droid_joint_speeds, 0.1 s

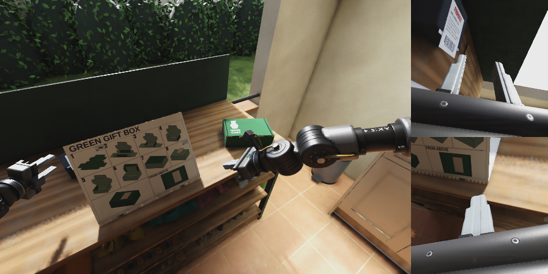R joints 100 33 -121 114 -15 -17 -79, 563 -51 1039, 41 65 -64, 85 -53 0, 0. L joints 89 88 -133 106 30 -17 -19, 546 582 1033, 96 2 -26, 26 -20 94, 40. Torso joints 804. Base. Head 3 39. Camera 136 5 1511, 78 4 -63, 5 -100 0

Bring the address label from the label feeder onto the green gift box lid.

[0.00, 0.00, 0.00, -0.01, 0.00, 0.01, 0.00, 1.00, 0.00, -0.01, 0.00, -0.01, 0.00, 0.00, 0.01, 0.64, 0.000, 0.000, 0.000, 0.00, 0.00, 0.00]
